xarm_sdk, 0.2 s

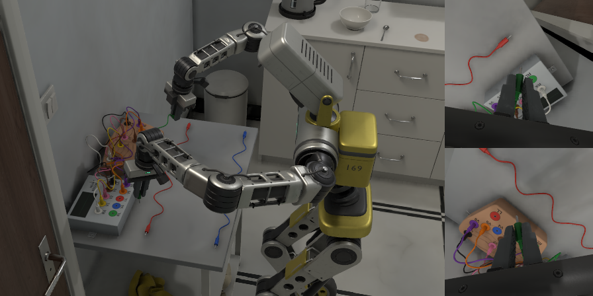R 527 -168 171, 22 -6 -97, -74 64 -21, 11. L 554 217 170, 22 3 -97, 80 56 20, 11. Base. Camera 135 1433 1436, 11 -75 -65, -99 -15 1
right.set_servo_cartesian([526.7, -167.9, 171.2, -168.0, 5.4, -130.0])
right.set_gripper_position(81)
left.set_servo_cartesian([553.7, 216.6, 170.3, 168.4, 5.6, 123.8])
left.set_gripper_position(81)
base.move(0.0, 0.0, 0.0)

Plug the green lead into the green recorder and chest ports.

right.set_servo_cartesian([552.7, -139.2, 166.9, -169.4, 14.3, -134.2])
right.set_gripper_position(0)
left.set_servo_cartesian([584.8, 216.0, 165.0, 169.5, 14.8, 128.0])
left.set_gripper_position(0)
base.move(0.0, 0.1, 0.0)
